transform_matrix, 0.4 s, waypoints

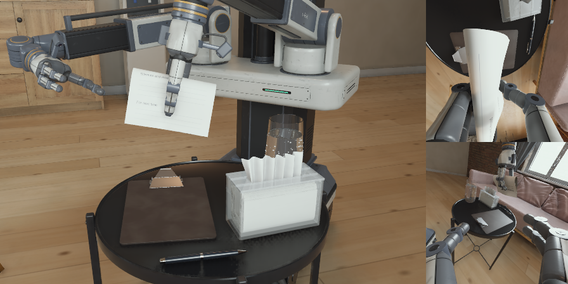R 622 -171 705, 19 96 -22, 93 -10 36, 94, tips 0 -58 146, 12 53 147, -12 53 147. L 698 127 718, 25 -12 -96, 85 51 15, 0, tips 0 8 144, 12 -6 145, -12 -7 146. Camera 1292 540 925, -82 -45 -36, -48 88 0
right matrix: -0.318 0.929 0.188 0.622 0.269 -0.101 0.958 -0.171 0.909 0.355 -0.218 0.705; gripper: 0.094; thumb: 0.000 -0.058 0.146; index: 0.012 0.053 0.147; middle: -0.012 0.053 0.147
left matrix: -0.474 0.846 0.245 0.698 0.850 0.512 -0.122 0.127 -0.229 0.150 -0.962 0.718; gripper: 0.000; thumb: 0.000 0.008 0.144; index: 0.012 -0.006 0.145; middle: -0.012 -0.007 0.146

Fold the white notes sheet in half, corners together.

right matrix: -0.473 0.881 -0.005 0.648 0.304 0.169 0.937 -0.080 0.827 0.442 -0.348 0.773; gripper: 0.067; thumb: 0.000 -0.046 0.146; index: 0.012 0.034 0.147; middle: -0.012 0.034 0.147
left matrix: -0.338 0.835 0.434 0.672 0.861 0.461 -0.218 0.123 -0.382 0.300 -0.874 0.767; thumb: 0.000 0.009 0.145; index: 0.012 -0.008 0.146; middle: -0.012 -0.007 0.147
